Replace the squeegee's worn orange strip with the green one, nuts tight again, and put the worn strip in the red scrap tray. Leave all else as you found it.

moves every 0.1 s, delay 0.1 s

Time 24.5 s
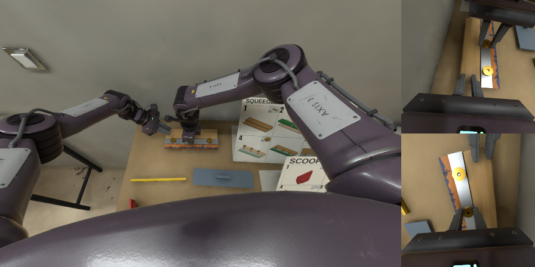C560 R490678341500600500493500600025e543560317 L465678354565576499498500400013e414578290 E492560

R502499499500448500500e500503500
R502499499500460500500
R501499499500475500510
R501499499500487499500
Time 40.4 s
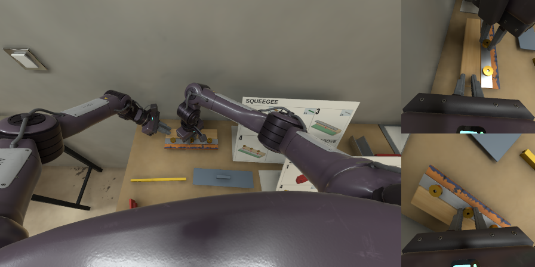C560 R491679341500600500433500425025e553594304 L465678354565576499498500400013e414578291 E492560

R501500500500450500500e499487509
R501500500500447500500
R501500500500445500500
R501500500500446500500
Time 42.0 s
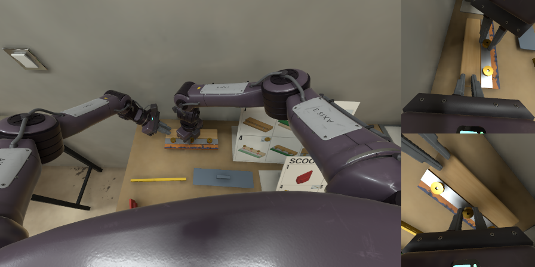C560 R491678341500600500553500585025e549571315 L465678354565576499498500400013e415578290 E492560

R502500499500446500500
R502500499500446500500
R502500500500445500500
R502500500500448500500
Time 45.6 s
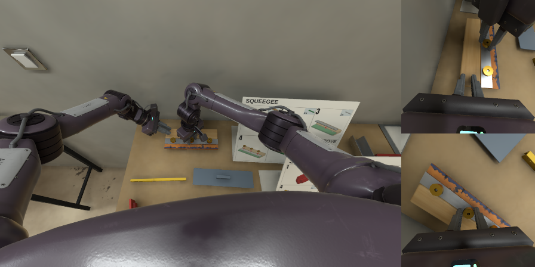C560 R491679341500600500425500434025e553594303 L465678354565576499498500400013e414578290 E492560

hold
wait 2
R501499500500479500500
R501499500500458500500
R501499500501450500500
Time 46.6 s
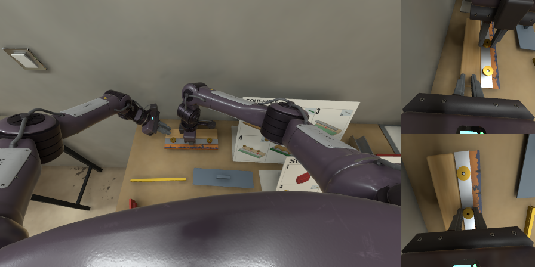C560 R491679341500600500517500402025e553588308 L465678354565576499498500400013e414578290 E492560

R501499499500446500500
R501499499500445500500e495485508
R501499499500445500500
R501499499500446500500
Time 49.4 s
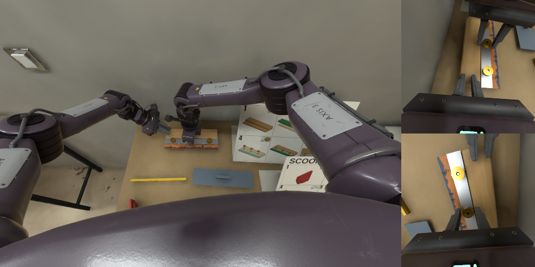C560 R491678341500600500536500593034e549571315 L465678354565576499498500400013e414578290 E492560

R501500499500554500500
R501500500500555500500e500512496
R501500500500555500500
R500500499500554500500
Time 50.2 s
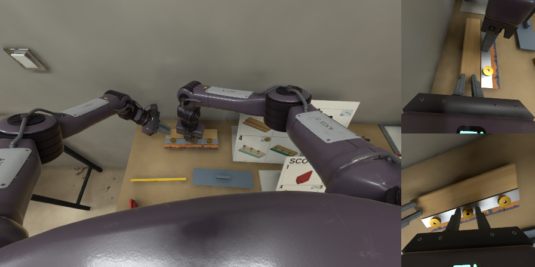C560 R491679341500600499589500455034e552583310 L465678354565576499498500400013e414578290 E492560

R501499499500531500500
R501499499500516500500
hold
R501500499
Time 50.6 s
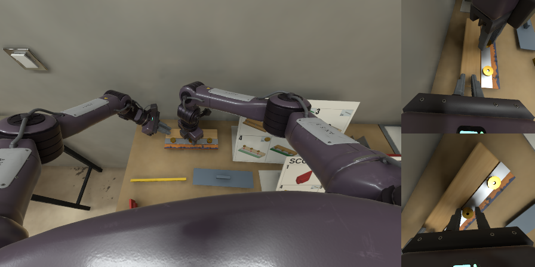C560 R491679341499600500566500425025e553585309 L465678354565576499498500400013e414578290 E492560

hold
hold
hold
R501500499500477500500
R501500499500454500500
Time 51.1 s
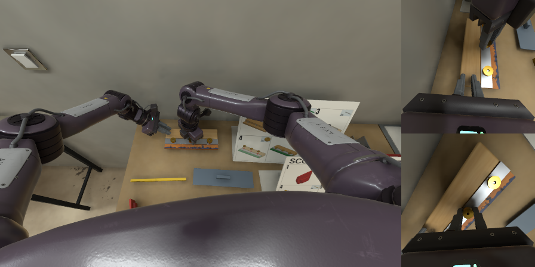C560 R491679341499600500576500435025e553584310 L465678354565576499498500400013e414578290 E492560

R501500499500446500500
R501500499500446500500
R501500499500446500500
R501500499500445500500
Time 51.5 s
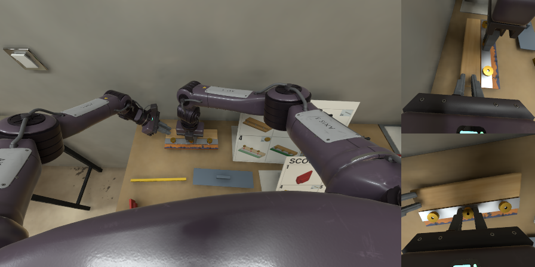C560 R491679341500600499599500512025e551579312 L465678354565576499498500400013e414578290 E492560

R501500499500445500500
R501500499500446500500e491483506
R501500499500446500500
R501500499500445500500
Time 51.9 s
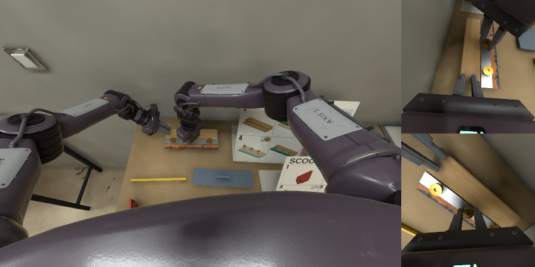C560 R491678341500600499558500582025e549571315 L465678354565576499498500400013e414578290 E492560

R501500500500445500500
R501500500500446500500
R501499499500446500500
R501499500500448500500
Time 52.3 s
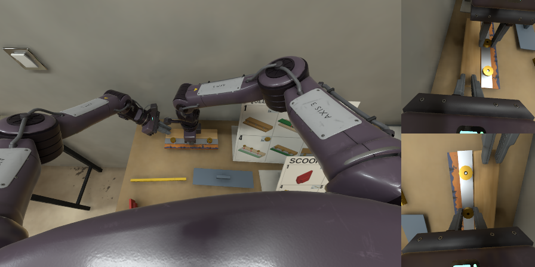C560 R491678341501600500477500597025e545565316 L465678354565576499498500400013e414578290 E492560

R501499500500457500500
R501498500500469500500
R501497500500484500500
R501496500
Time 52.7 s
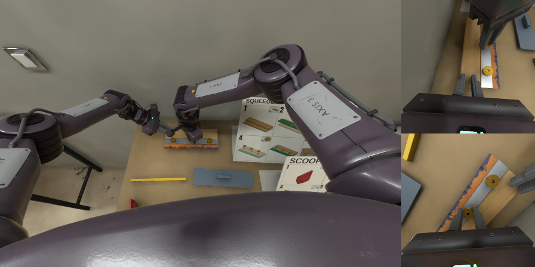C560 R491678341500600500434500576025e543560317 L465678354565576499498500400013e414578290 E492560

R501495500
R501494499
R501492499
R501491500
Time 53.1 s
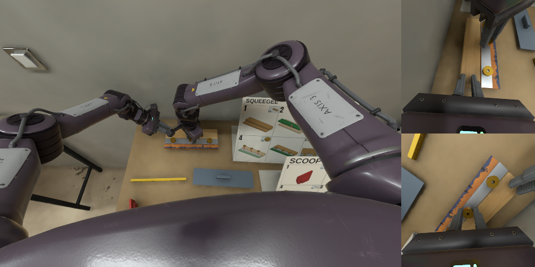C560 R491675341501600500434500575025e544558317 L465678354565576499498500400013e414578290 E492560

R501492500
R501493499
hold
hold
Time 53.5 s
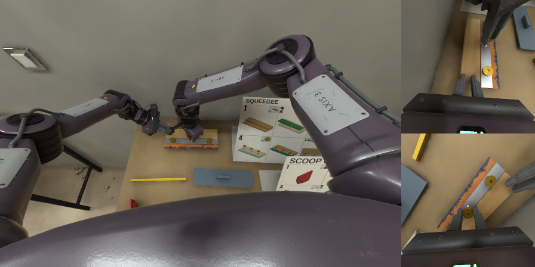C560 R491673341501600500435500576025e544556317 L465678354565576499498500400013e414578290 E492560

hold
R500499498500505500500 L500501497
R500499496500513500500 L500497497
R500499491500525500500 L500489497
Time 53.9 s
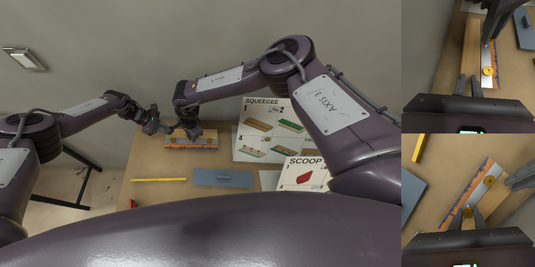C560 R491672340501600500442500581025e545557317 L465677353565576499498500400013e413578289 E492560

R499498487500536500500 L501480498
R499498484500545500500 L501477497
R499499483500551500500 L501479497
R500500483501554500500 L501484498
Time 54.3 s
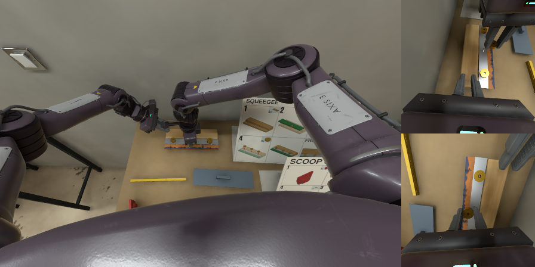C560 R490672334501600499504501600025e550563317 L465669353564577499499500400013e407573288 E492560

R499499483501554500500 L501490500
R498499483500554500500 L501496499
R499499483500554500500
R499499483500554500500
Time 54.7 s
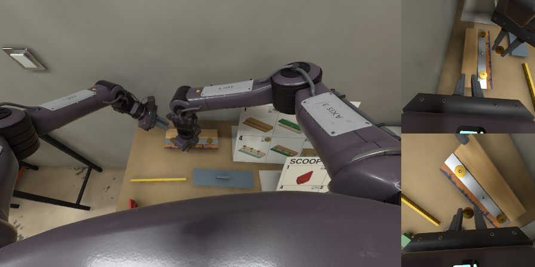C560 R489672327500600500577500564025e554571315 L465666353564577499499500400013e406572288 E492560

R498500483500553500500
R499504485500549500500
R499510487500542500500
R499517491500529500500
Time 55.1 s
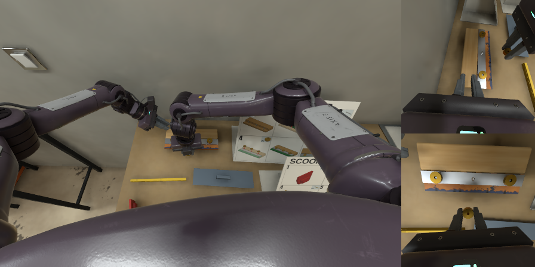C560 R488674321500600499600500495025e556579312 L464666353564577499499500400013e406572288 E492560

R500523494500517500500
R501523497501508500500
R501519498
R501512499
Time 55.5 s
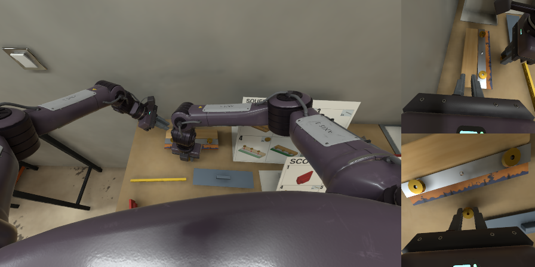C560 R488684320501600500598499479025e554585309 L465667353564577499499500400013e406572288 E492560

R501506499500500501513
R501502499
hold
hold
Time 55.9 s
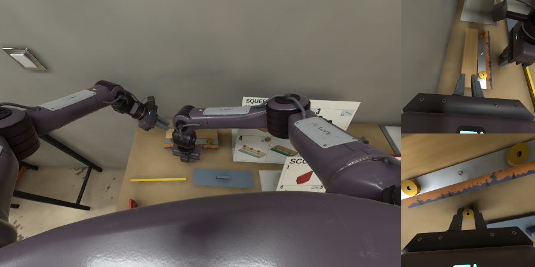C560 R487685320500600500598500479025e554585309 L464666353564577499499500400013e406572288 E492560

hold
hold
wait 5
R501498499
hold
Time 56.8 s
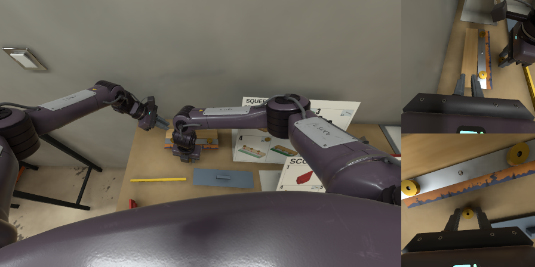C560 R488686320500600500598500479038e554585309 L465666353564576499499500400013e406572288 E492560

hold
R501500499
R501499499
R501496499
R501492499
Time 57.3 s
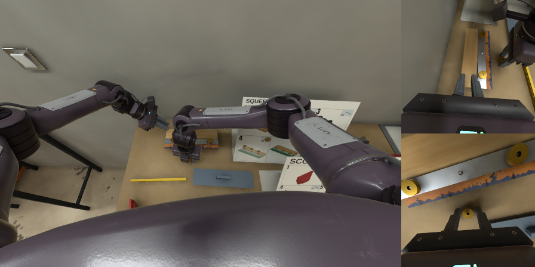C560 R487685320500600500598500479038e555585309 L465667353564576499499500400013e406572288 E492560

R501486499
R501480499500501500500
R503476500500504500500
R504475502500509500500e504487506 L502499498501500501525
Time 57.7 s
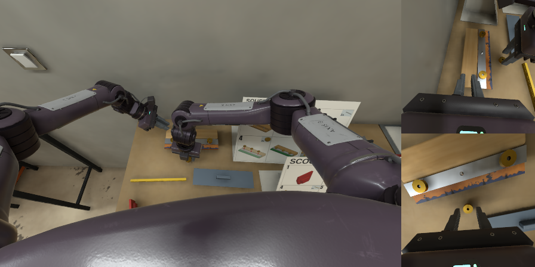C560 R488677320500600500597500477038e557582310 L465667353564576499499500400013e406572288 E492560

R508480505500518500500e504482508 L502499497501501502500
R512486509500529500500e507483507 L502500495502503505500
R516492512499539500500e509490504 L504501493504505511500
R519495514499546500500 L506500490505507515500
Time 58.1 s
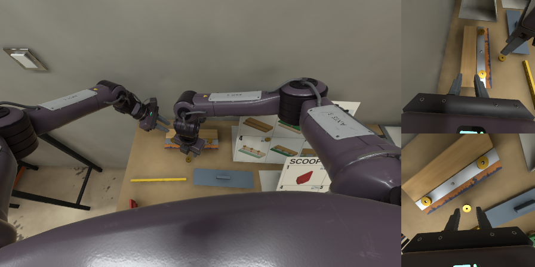C560 R492671324500600500579500439038e561576313 L465667351557582499494503400038e406570288 E492560

R520497515500549500500e514498500 L507501487506510519500
R521498515500550500500e513497500 L507501486506512522500
R520497516500550500500e514502497 L506501485505513523500
R520498514500550500500e512499498 L505501486504513523500
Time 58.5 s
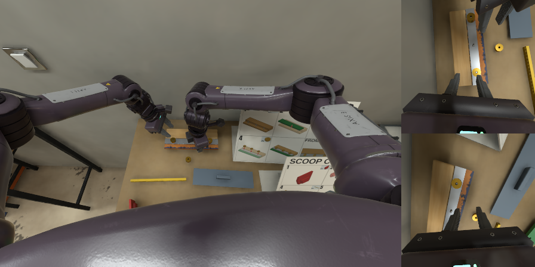C560 R501669331499600500515500401038e568576312 L468668346529596500475507403038e410563293 E492560

R520498515500550500500e511497499 L505500487503512521500
R519497516500549500500e509501498 L504499489501510517500
R517497513500544500500e508503497 L502499492500507512500
R513497510500536500500e505497500 L502499495501505508500
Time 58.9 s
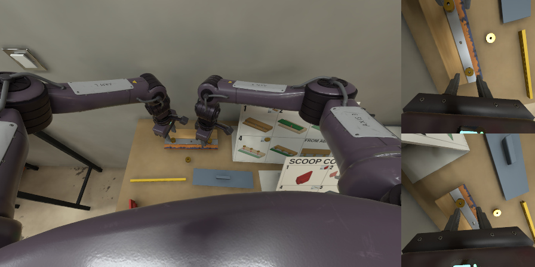C560 R509669338499600500445500417038e573576311 L469668342503600500459501409038e420559298 E492560

R509499506500525500500e503496501
R505499503500515500500e500499501
R502498501500507499500
hold
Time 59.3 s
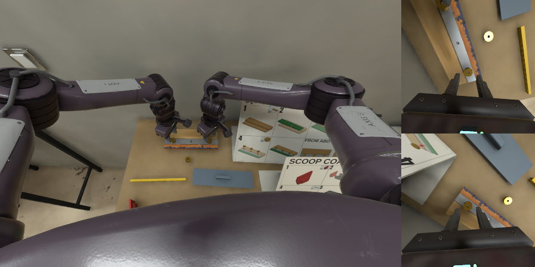C560 R512668340500600500425500434038e575574311 L469668341500600501457500410038e422559299 E492560

R500499499501500500500
R500500499
hold
hold
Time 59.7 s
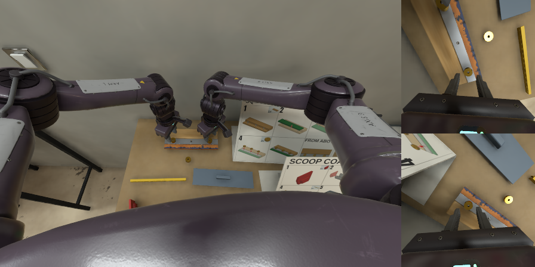C560 R512668340500600500425500434038e575575311 L469668341500600500457500410038e422559299 E492560

hold
L499500498
R499499498 L498500498
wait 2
L500499499
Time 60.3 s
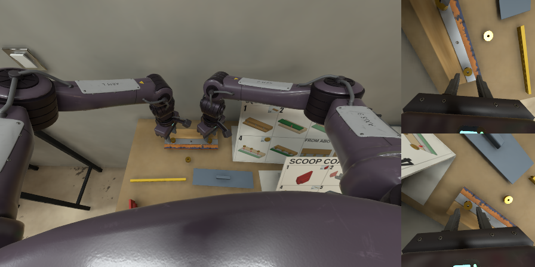C560 R511668340500600500425500434038e575575311 L469668341500600500457500410038e422559299 E492560

hold
R500501499 L500501499
R500504499 L500505499
R500509499 L500509499
R500514499 L501513499
R500516499 L501516499500500500500
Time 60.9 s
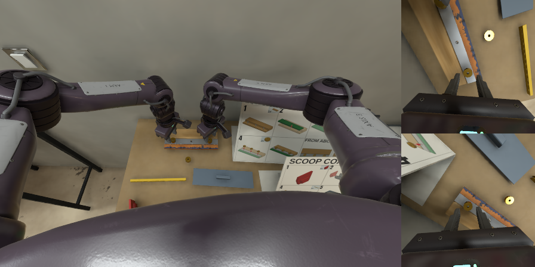C560 R511671340500600500425500434038e574576310 L469671341500600500457500410038e423561299 E492560

R500515499 L499515499
R500511499 L499511499
R500507499 L500507499
R500503498 L500503498
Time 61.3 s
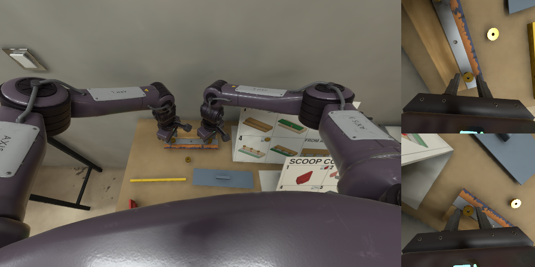C560 R511678340500600500425500434038e572579310 L469678341500600500457500410038e426565299 E492560

hold
R500499499
R500499499500500500475 L500499499500500500475
hold
hold
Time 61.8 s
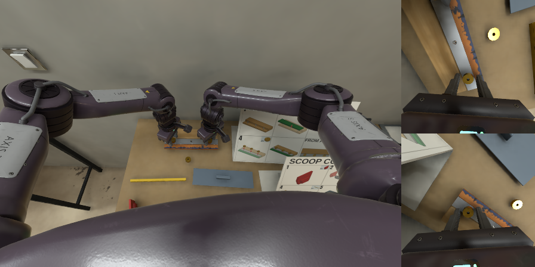C560 R511678340500600500425500434038e572579310 L469678341500600500457500410038e426565299 E492560

hold
hold
hold
hold
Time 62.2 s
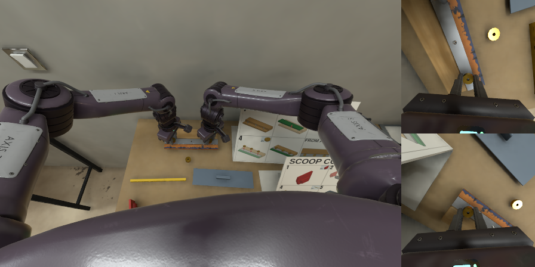C560 R511678340500600500425500434025e572579310 L469678341500600500457500410023e426565299 E492560

hold
R500499499500480500500 L500500499500480500500
R500499499500459500500 L500500499500459500500
R500499499500450500500e493486507 L499500499500449500500
R500499499500447500500 L499500498500446500500
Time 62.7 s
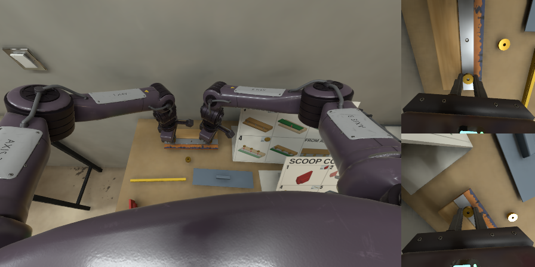C560 R511678340500600500466500406025e571575312 L469678341500600500507500400023e424569297 E492560

R500499499500445500500 L499500498500446500500
R500499499500445500500 L500500498500446500500
R500499499500446500500e490485507 L500499499500445500500
R500499499500446500500 L500499499500445500500
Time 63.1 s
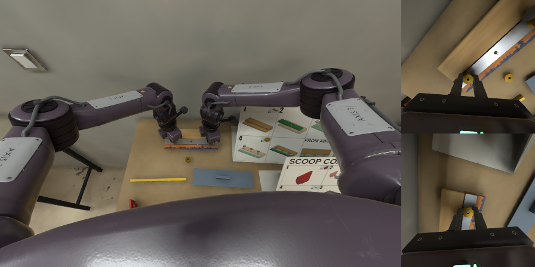C560 R511678340500600500547500412025e569569314 L469678341500600500579500438023e422576294 E492560

R500499499500445500500 L500500499500446500500
R500499499500445500500 L500500499501446500500
R500499499501446500500e485484506 L500500499501445500500
R500499499501446500500 L500500498500445500500
